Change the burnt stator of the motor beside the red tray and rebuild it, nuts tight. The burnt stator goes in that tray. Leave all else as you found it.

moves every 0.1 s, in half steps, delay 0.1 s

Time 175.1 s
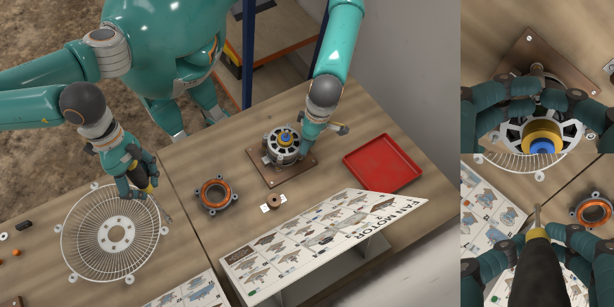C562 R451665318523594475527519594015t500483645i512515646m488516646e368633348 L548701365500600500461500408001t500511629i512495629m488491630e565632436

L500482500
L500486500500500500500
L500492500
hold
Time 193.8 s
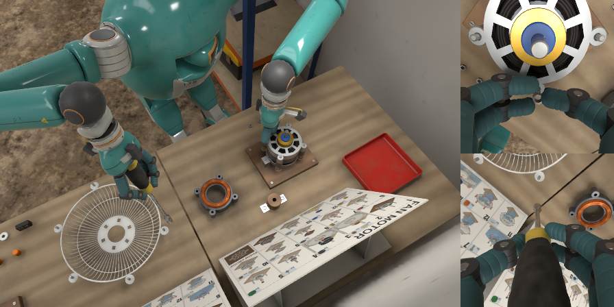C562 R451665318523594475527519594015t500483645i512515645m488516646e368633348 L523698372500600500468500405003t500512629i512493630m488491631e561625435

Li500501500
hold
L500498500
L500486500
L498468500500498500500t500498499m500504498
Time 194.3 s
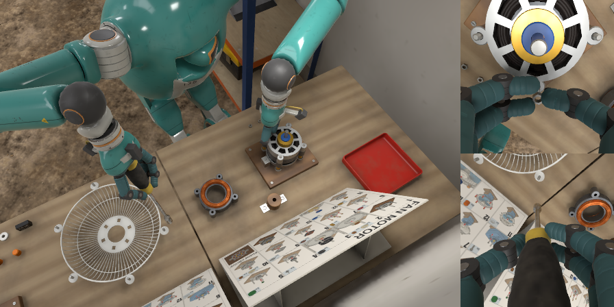C562 R451666318523594475527519594015t500483645i512515645m488516646e368633348 L523697372500600500468500405003t500512629i512494630m488491631e561625435

L495454507500490500500
L489450516500480500500t500497499
L475468533502460500500
L463492545502438500500e491464518
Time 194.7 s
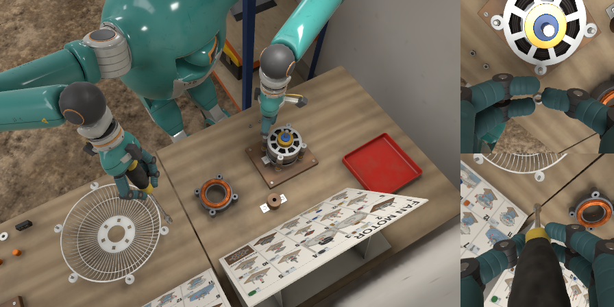C562 R451666318523594475527519594015t500483645i512515645m488516646e368633348 L521688375500600500479500402003t500512629i512494630m488491631e560620437

L460508552502428502500e491464520
L462514551500428502500t500496498i500501499m500505498e489466518
L465524545500434502500
L468534538502444502500
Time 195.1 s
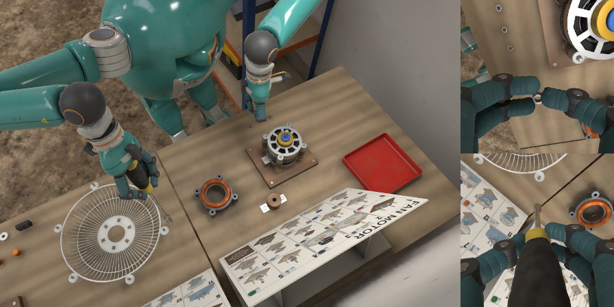C562 R451666318523594475527519594015t500483645i512515645m488516646e368633348 L513690386500600500530500405002t500512629i512494629m488491631e558613441

L475558531502466502500
L482582524
L487596519
L490598514
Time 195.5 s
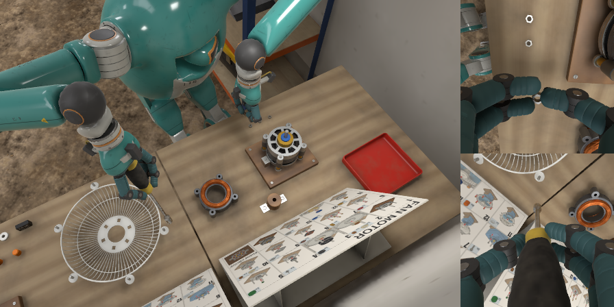C562 R451666318523594475527519594015t500483645i512515645m488516646e368633348 L508704391500600500549500413002t500512629i512495629m488491632e557613439

L492594510
L493584507e490536465
L495562507
L497538505
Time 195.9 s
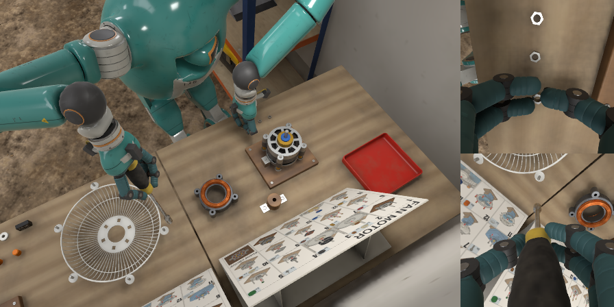C562 R451666318523594475527519594015t500483645i512515645m488516646e368633348 L507724393500600500549500413002t500512629i512495629m488491632e556622431

L498524502
L500518500
hold
L500502500
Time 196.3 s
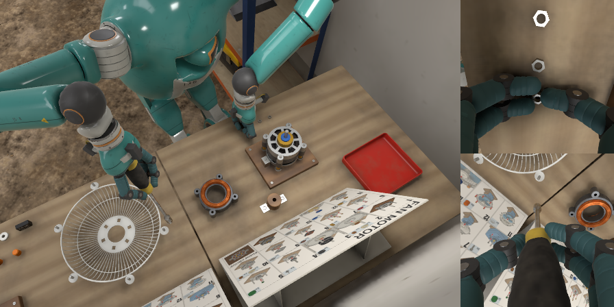C562 R451665318523594475527519594015t500483645i512515645m488516646e368633348 L506729394500600500549500413002t500512629i512495629m488491631e555626428

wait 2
Lt500499499m500503499
L502496500t500499500m500501500
L502480500t500502500i500498500m500498500
L502458498t500503500i500497500m500497500
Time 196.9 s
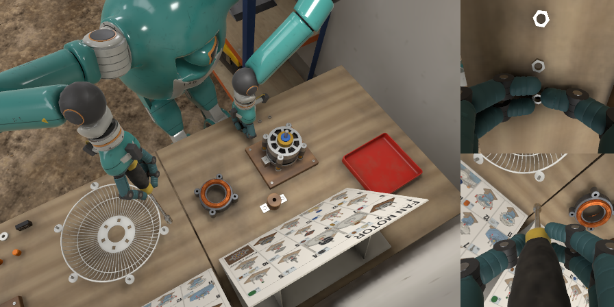C562 R451666318523594475527519594015t500483645i512515645m488516646e368633348 L506729394500600500549500413002t500512630i512495629m488491632e555626428

L503430495t500505500i500495500m500495500
L507408493t500512501i500486501m500488499
L511394492t500517500i500479501m500481499
L512388490t500519505i500473510m500476508e500448545
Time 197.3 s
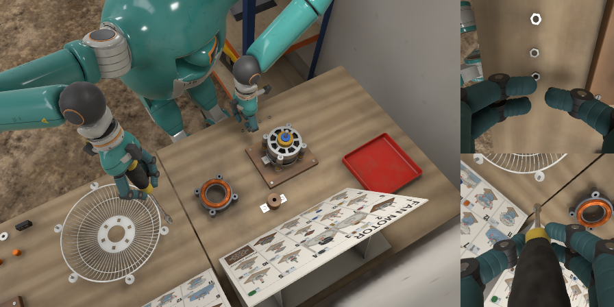C562 R451666318523594475527519594015t500483645i512515645m488516646e368633348 L507714393500600500549500413013t500517630i512489629m488486631e556619434

L516388485t500520513i500475516m500478515
L524394477500500498500t500524514i500476514m500477513
L546412461t500530510i500473508m500474508
L565436444t500522504i500481503m500481503
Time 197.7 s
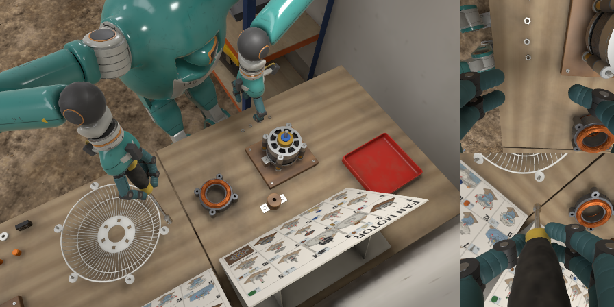C562 R451666318523594475527519594015t500483645i512515645m488516646e368633348 L511690390500600500549500413068t500542641i512458644m488458644e557609444

L579468431i500485501m500486501
L583492428t500505500i500493500
L572512438e502526475
L553522454
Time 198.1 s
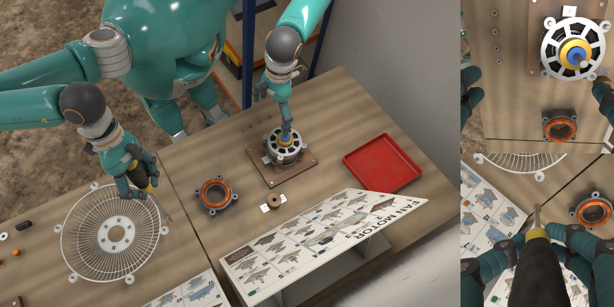C562 R451666318523594475527519594015t500483645i512515645m488516646e368633348 L526681376499600500549501413110t500564646i512437647m488438647e559613442

L530534474
L514544489
L503548495
L500550500
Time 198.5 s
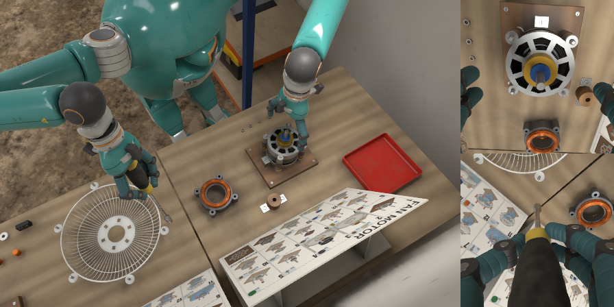C562 R451666318523594475527519594015t500483645i512515645m488516646e368633348 L534688370499600500549501413112t500565646i512436647m488437647e560618438

L498548502
L500546500
L500542500
L500536500
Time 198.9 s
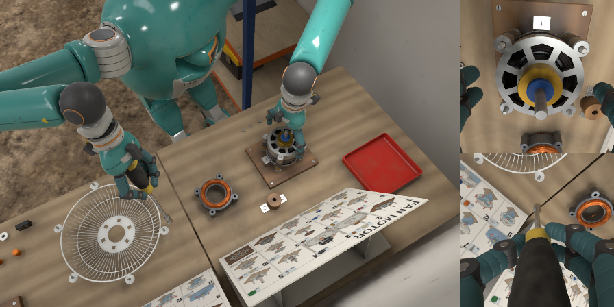C562 R451666318523594475527519594015t500483645i512515645m488516646e368633348 L534699369500600500549500413112t500565646i512436647m488437647e561622436

L498520500
L500506500
hold
hold
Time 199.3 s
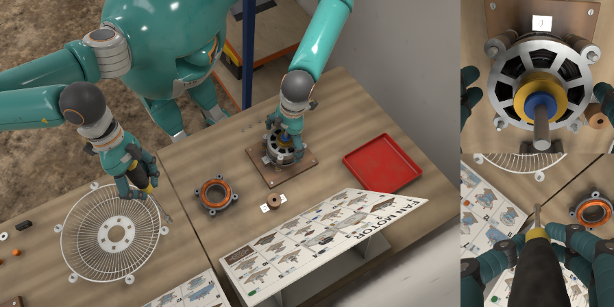C562 R451665318523594475527519594015t500483645i512515645m488516646e368633348 L534704369500600500549500413112t500565646i512436647m488437647e561625435

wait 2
Lt500495500i500503500m500503500
Lt500487500i500511500m500511500
Li500511500
Lt500491500i500511500m500510500
Lt500506500i500511500m500511500
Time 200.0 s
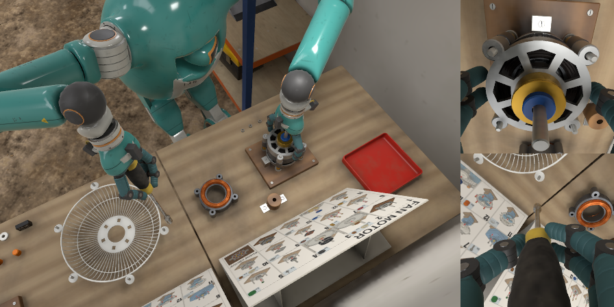C562 R451666318523594475527519594015t500483645i512515645m488516646e368633348 L534704369500600500549500413093t500556646i512446647m488446647e561625435

L498500502i500511498m500506499
Lt500490501i500508500m500507500
Lt500471500i500517500m500517500
L502496498t500459497i500525498m500526498
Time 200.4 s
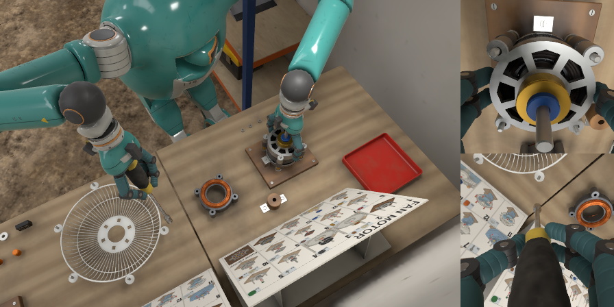C562 R451665318523594475527519594015t500483645i512515645m488516646e368633348 L534704370500600500549500413090t500559646i512452646m488452647e561625436

L500490500t500463497i500528497m500528497
L500480500t500460493i500535494m500534494
L500474500t500460494
L500472500
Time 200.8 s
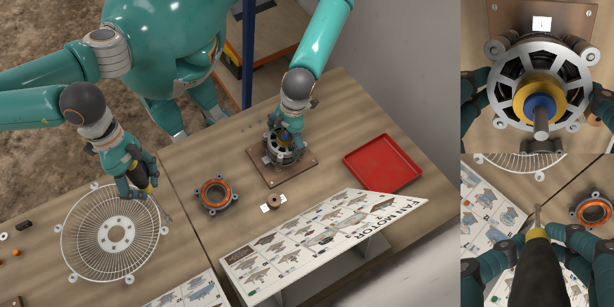C562 R451666318523594475527519594015t500483645i512515645m488516646e368633348 L534701370500600500549500413087t500555646i512452647m488451647e561624436

L500464500
L500452500
L500438500e487468508
L500430500
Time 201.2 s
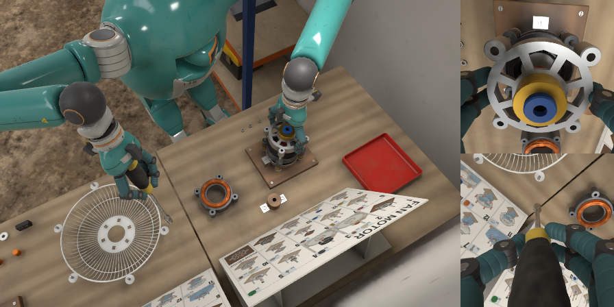C562 R451666318523594475527519594015t500483645i512515645m488516646e368633348 L534692370500600500549500413087t500556645i512452647m488451647e561621437

L500438498
L500456500
L500478500
L500494500
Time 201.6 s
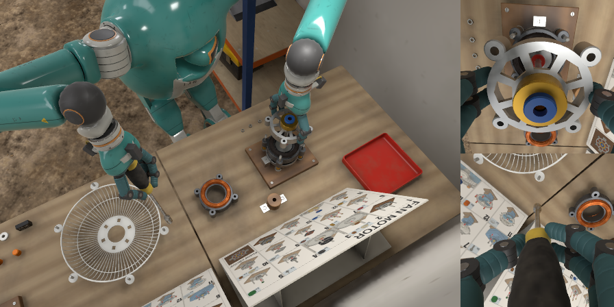C562 R451666318523594475527519594015t500483645i512515645m488516646e368633348 L534681370499600500549500413087t500556645i512452647m488452647e558615439

hold
hold
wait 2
L480498504
L457498508
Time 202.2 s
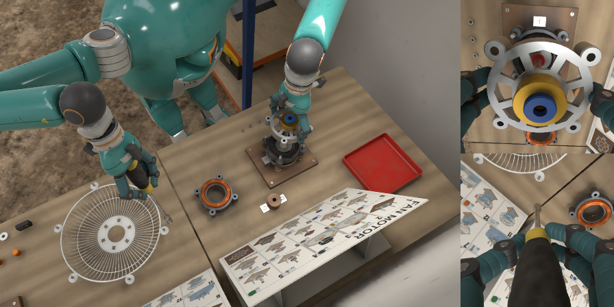C562 R451666318523594475527519594015t500483645i512515645m488516646e368633348 L534681370499600500549500413087t500556645i512452647m488452647e558615439

L427498511
L403498513
L391498513
L387498516500500502500
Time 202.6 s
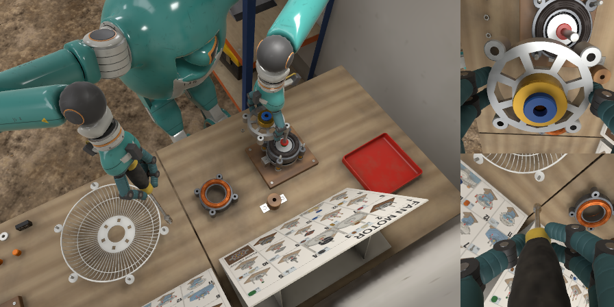C562 R451666318523594475527519594015t500483645i512515645m488516646e368633348 L516681372500600500549500413087t500556645i512452647m488452647e554612437

L385508516e448480473
L391520517
L411540514
L431560510
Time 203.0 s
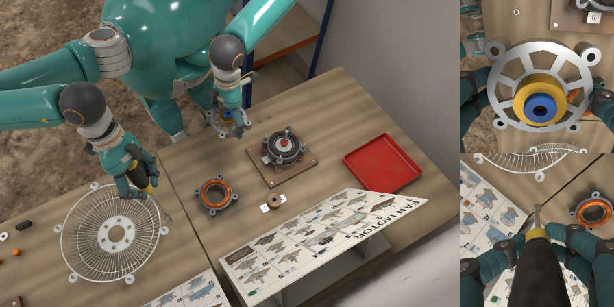C562 R451665318523594475527519594015t500483645i512515645m488516646e368633348 L493684375500600500549500413087t500556645i512452647m488452647e543608430

L455576508500500502500
L472584505
L481588505
L485588505
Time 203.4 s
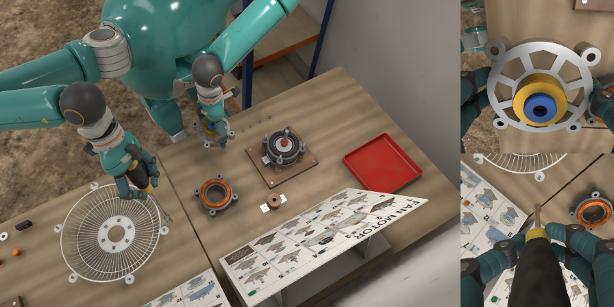C562 R451666318523594475527519594015t500483645i512515645m488516646e368633348 L484701377500600500549500413087t500556645i512452647m488452647e536613423

L488584502e485536472
L490578502e483534475
L492558503e489526482
L496536503e494518489
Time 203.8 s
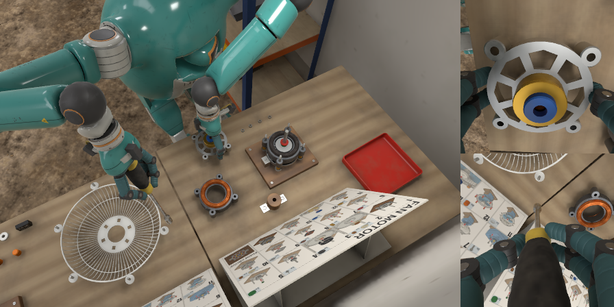C562 R451665318523594475527519594015t500483645i512515645m488516646e368633348 L481720377500600500549500413087t500556645i512452647m488452647e532623416

L498524500e497514492
L500518500e497510494
L500508500e500504498
L500502500
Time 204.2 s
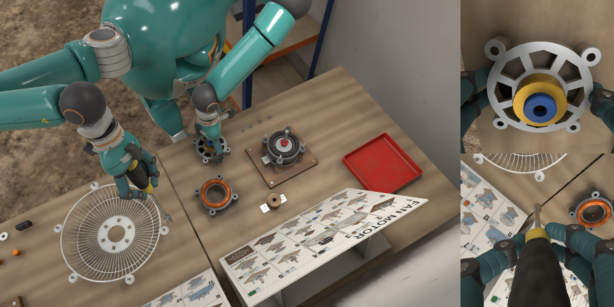C562 R451665318523594475527519594015t500483645i512515645m488516646e368633348 L481724377500600500549500413087t500556645i512452647m488452647e532625414

L500500500500500502500
hold
hold
Lt500479500i500517499m500517499
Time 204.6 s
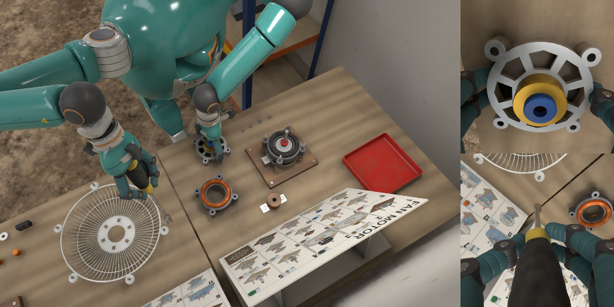C562 R451666318523594475527519594015t500483645i512515645m488516646e368633348 L481724377499600500549500413088t500556645i512452647m488451647e532626414

Lt500499500i500500501m500500501
Lt500501500i500499500m500498500
Lt500502500i500497500m500497500
L500502500t500503500i500497500m500497500
Lt500506500i500492500m500493500
Ri500484493m500482492 Lt500510500i500486500m500488500
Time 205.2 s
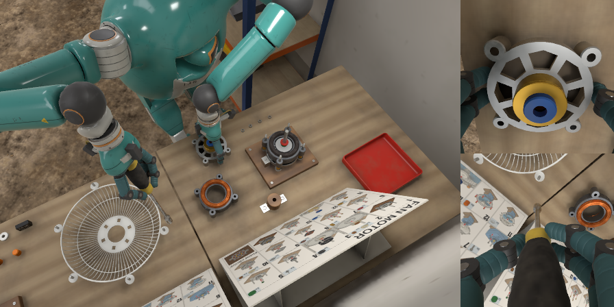C562 R451666318523594475527519594015t500483645i512515645m488516646e368633348 L481724377499600500549501413095t500560645i512448647m488448647e532626414

Lt500506500i500489500
Lt500502500
hold
Lt500499500
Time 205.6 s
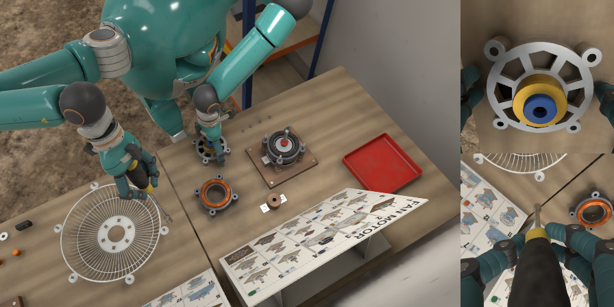C562 R451666318523594475527519594015t500483645i512515646m488516646e368633348 L481725377499600500549500413112t500566645i512437647m488437647e532626414

hold
L500490500
L500474500
Rt500521490 L500458500
L502450500
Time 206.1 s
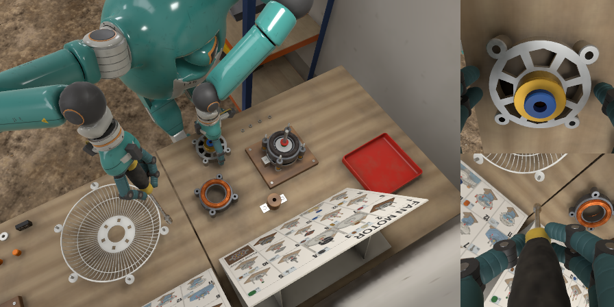C562 R451666318523594475527519594015t500483645i512515646m488516646e368633348 L481722377499600500549500413112t500566645i512437647m488437647e533624415

L504440499
L510430498
L515414495
L523400494500500498500e515452538
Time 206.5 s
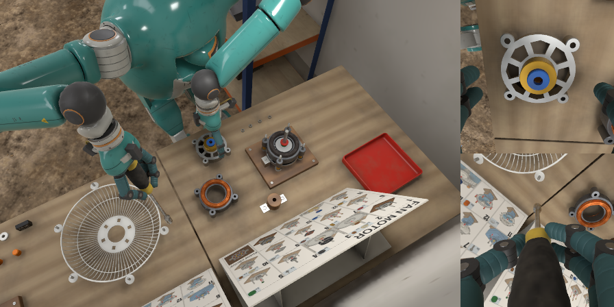C562 R451666318523594475527519594015t500483645i512515646m488516646e368633348 L482709377499600500549500413112t500566645i512437647m488437647e535618419

L537398493e520456541
L555404492500498500500e530466543
L577428488500494500500
L597454485500490498500
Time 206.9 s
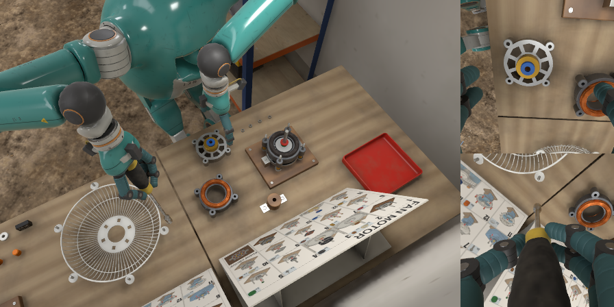C562 R451666318523594475527519594015t500483645i512515646m488516646e368633348 L492685376499600499550500413112t500566645i512436647m488437647e542608431

L609482485502486498500
L615494484502486498500
L615502484502486498500
L615506484500488498500
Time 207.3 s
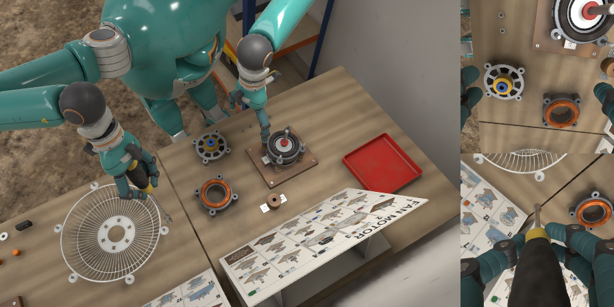C562 R451666318523594475527519594015t500483645i512515646m488516646e368633348 L512681373499600500557500418112t500566645i512436647m488437647e551610435

L597522485500490498500
L563552491500492500500
L534574496e515528493
L512584500e510528490
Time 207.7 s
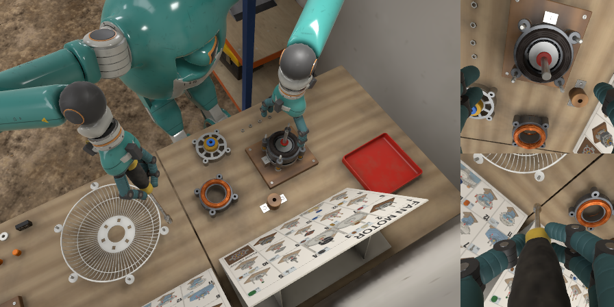C562 R451665318523594475527519594015t500483645i512515646m488516646e368633348 L532687370499600500563500422112t500566645i512436647m488437647e558616438

L500574500
L498562500
L498548500
L498540500
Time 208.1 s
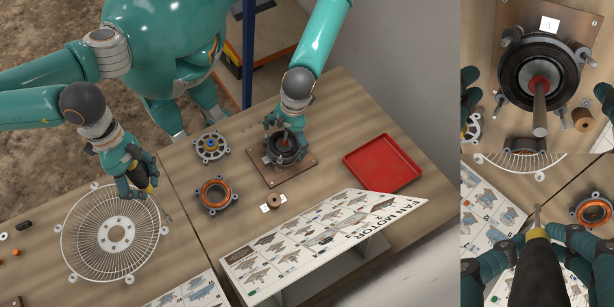C562 R451666318523594475527519594015t500483645i512515646m488516646e368633348 L534703369499600500563500423112t500566645i512436647m488437647e560622436

L500528500
L500512500
hold
hold
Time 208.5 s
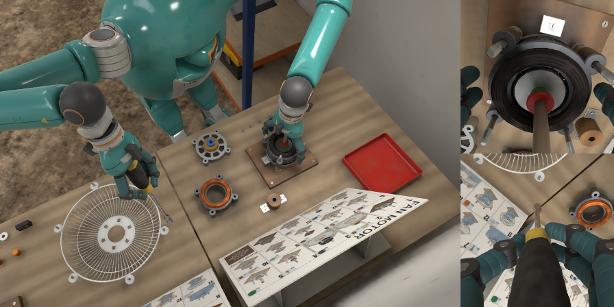C562 R451666318523594475527519594015t500483645i512515646m488516646e368633348 L534709369500600500563500423112t500566645i512436647m488437647e560625434

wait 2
Lt500491500i500507499m500507499
Lt500487500i500511499m500511499
Li500511500m500511500
Lt500493500i500512500m500512500
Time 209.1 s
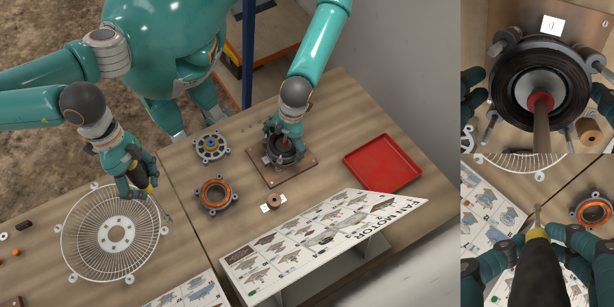C562 R451666318523594475527519594015t500483645i512515646m488516646e368633348 L534709369500600500563500423095t500557645i512444646m488445646e560625434

Lt500507501i500513497m500513497
Lt500508500i500510496m500512494
Lt500496501i500504501m500504500
Lt500477500i500513502m500511502
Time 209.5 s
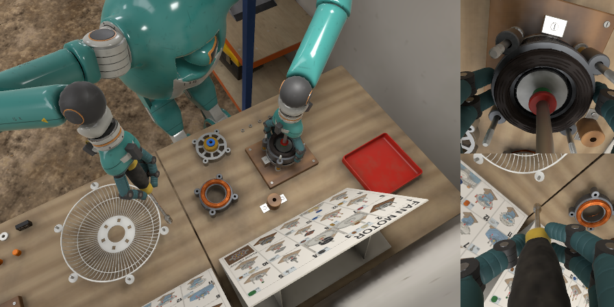C562 R451665318523594475527519594015t500483645i512515646m488516646e368633348 L533709370500600500563500423090t500561646i512454644m488456643e560625434

Lt500462497i500523500m500521501
Lt500462496i500529497m500528498
L500496500t500460494i500535494m500533492
L498486500t500459493i500535493
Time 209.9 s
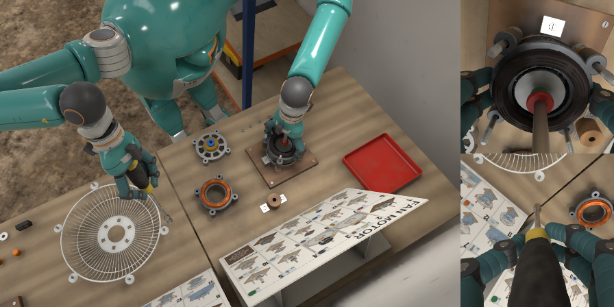C562 R451666318523594475527519594015t500483645i512515646m488516646e368633348 L534709369499600500563501423083t500554646i512453646m488455646e560625434

L500476498
L500464498
L500454498
L500446498
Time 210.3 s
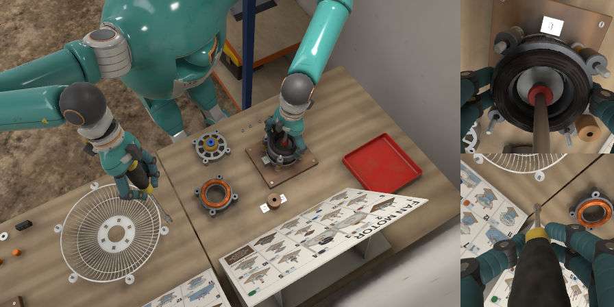C562 R451665318523594475527519594015t500483645i512515646m488516646e368633348 L534704370499600500563501423083t500554646i512454646m488456646e560623435

L500440498
L500436498
L502420498
L502408498
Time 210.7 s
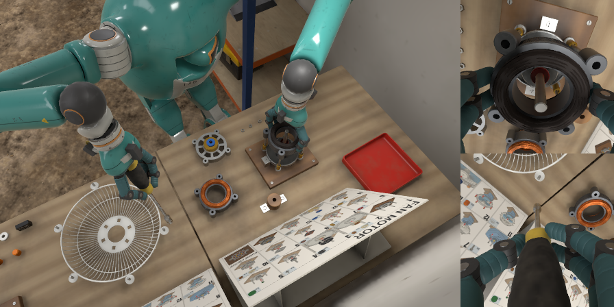C562 R451665318523594475527519594015t500483645i512515646m488516646e368633348 L534694370499600500563501423083t500554646i512454646m488456646e560620437

L500414500
L498436500e485472509
L500458500
L498478500500500498500
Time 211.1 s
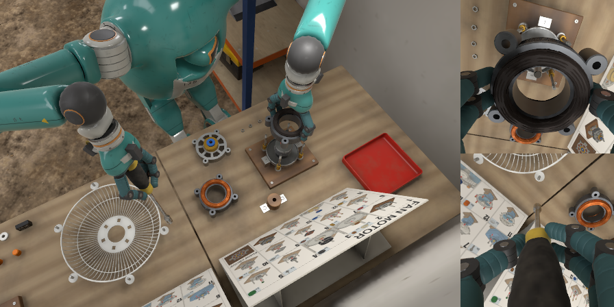C562 R451666318523594475527519594015t500483645i512515646m488516646e368633348 L534678369499600500563500423083t500554646i512454646m488456646e557613440

hold
hold
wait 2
L502492502 B500500499
L505492505500498500500 B500500497
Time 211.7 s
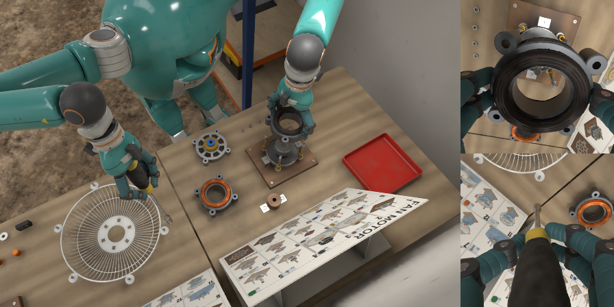C562 R451666318523594475527519594015t500483645i512515646m488516646e368633348 L534678369500600500563500423083t500554646i512454646m488456646e557612440

L508492509 B500500494
L509492515500496500500 B500500491
L513492518498494500500 B501500488
L518492519498494500500 B501500486
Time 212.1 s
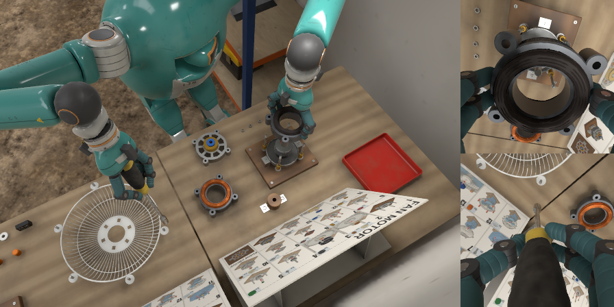C562 R448666318522594474529519594015t500483645i512515646m488516646e366633349 L534678370500600500564500423083t500554646i512454646m488456646e557612440

L520492523500494500500 B501499484
L521492527500492500500 B501499482
L521492529500492500500 B501500479
L524492530500492500500 B501500478
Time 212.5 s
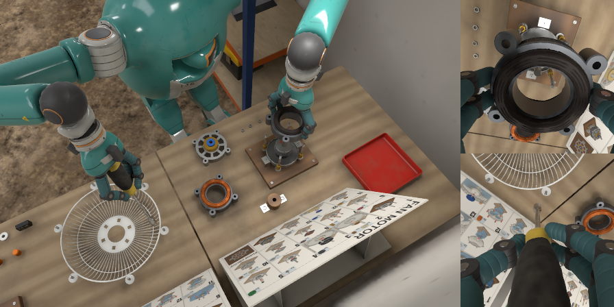C562 R441666317521594473534519592015t500483645i512515646m488516646e361633352 L534678370500600500564500423083t500554646i512454646m488456646e560612439

L528492532500492500500 B501500478
L528492532500490500500 B501500477
L526494532500490500500 B502500477
L526494530500492500500 B502499478
